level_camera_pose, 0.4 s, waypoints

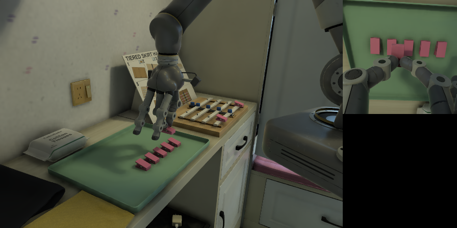R -8 305 765, 0 100 -1, -51 -1 -86, 1, tips 0 -15 176, 30 104 172, 0 10 178, -30 108 170. Base. Camera 418, 1 34 94, 100 -2 0
R498576441500600499449499414001t500500500i500500500m500500500r500500500 B500500500

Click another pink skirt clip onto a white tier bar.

R513576462500600500449500414000t500507497i500492504m500489495r500497502
